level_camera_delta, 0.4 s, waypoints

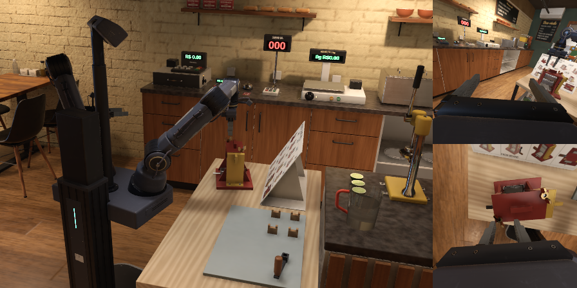R 84 659 1871, 2 100 1, 2 0 -100, 40. L -454 620 2015, 89 7 45, 45 -11 -88, 110. Base. Camera 886, 1 36 93, 100 -3 0

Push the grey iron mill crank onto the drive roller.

R534493389498538487500 L500500499500500500500 B500500500
